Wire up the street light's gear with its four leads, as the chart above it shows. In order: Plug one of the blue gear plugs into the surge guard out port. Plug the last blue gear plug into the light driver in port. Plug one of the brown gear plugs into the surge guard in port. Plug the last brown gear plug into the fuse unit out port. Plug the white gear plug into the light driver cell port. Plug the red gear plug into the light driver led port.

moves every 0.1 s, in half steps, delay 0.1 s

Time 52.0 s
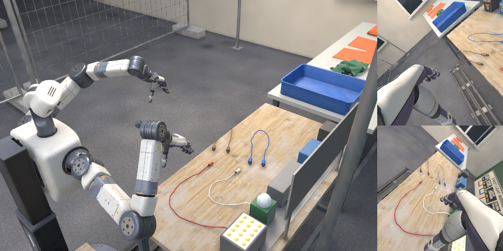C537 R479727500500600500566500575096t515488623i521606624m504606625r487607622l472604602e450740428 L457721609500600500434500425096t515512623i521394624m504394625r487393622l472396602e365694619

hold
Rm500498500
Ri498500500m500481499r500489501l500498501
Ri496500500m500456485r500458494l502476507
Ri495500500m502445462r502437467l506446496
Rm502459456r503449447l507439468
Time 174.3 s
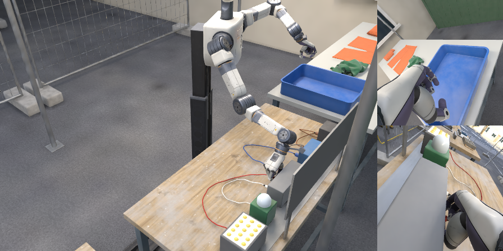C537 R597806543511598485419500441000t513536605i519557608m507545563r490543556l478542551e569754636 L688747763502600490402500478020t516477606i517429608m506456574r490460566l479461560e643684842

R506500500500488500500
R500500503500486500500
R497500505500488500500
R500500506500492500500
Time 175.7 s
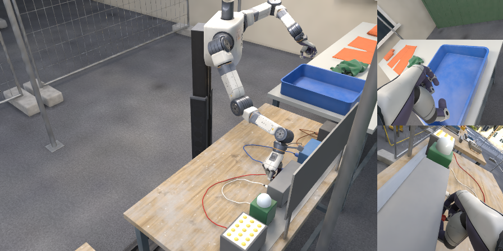C537 R596805544512598486425500434007t515531606i518561609m507545563r490543556l478541551e565757639 L689747763502600490402500478020t516477606i517429608m506456574r490460566l479461560e643684842

R499496501t501496500i499506498m500500506r500498506l501498506
R493482507t501501499i499500499m500500506l500500503
R485466513t501502499i500498500m500499505l500500503
R476448521r500500502l500500502
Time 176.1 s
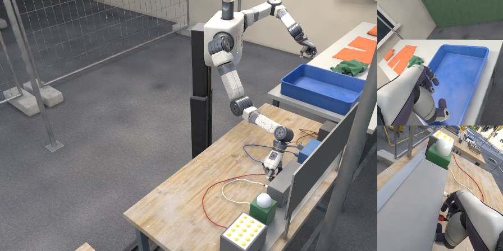C537 R595803544512598486425500434016t517525606i517569607m507544572r490541562l478540557e565758639 L689747763502600491402500478020t516477606i517429608m506456574r490460566l479461560e643684842

R469434528r500500502
R457424538r500500502
R446418548r500500502l501500501
R434418558m500500501e456526529
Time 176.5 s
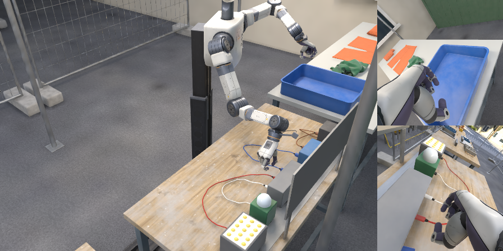C537 R588789551513598486425500434015t517526606i517568607m507543574r490541565l478540558e561762644 L689747763502600490402500478020t516477606i517429608m506456574r490460566l479461560e643684842

R430424562
R430432562
R434440558
R443450550l500499500e491514526
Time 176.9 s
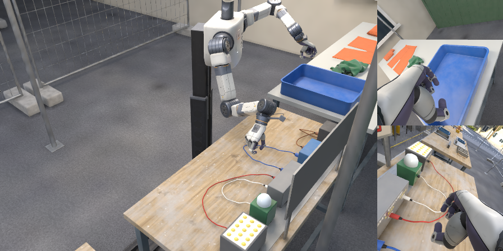C537 R574774563513598486425500434015t517526606i517568607m507543574r490541566l479540559e552767650 L689747763502600490402500478020t516477606i517429608m506456574r490460566l479461560e643684842

R454458541e503510524
R466470531e503506516
R476480521
R485490510
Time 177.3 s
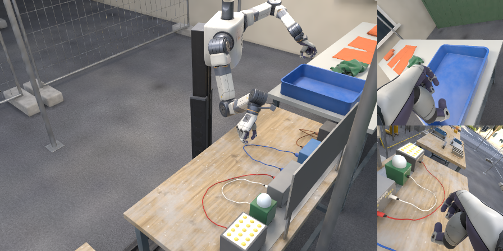C537 R566766571513598486425500434015t517526606i517568607m507543574r490541566l478539559e551769655 L689747763502600490402500478020t516477606i517429608m506456574r490460566l479461560e643684842

R494496502
hold
hold
hold
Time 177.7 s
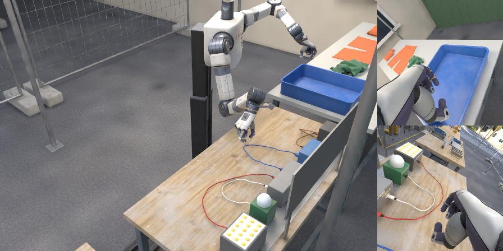C537 R564766572512598486425500434015t517526606i517568607m507543574r490541566l478539559e550770655 L689747763502600490402500478020t516477606i517429608m506456574r490460566l479461560e643684842

hold
hold
hold
hold
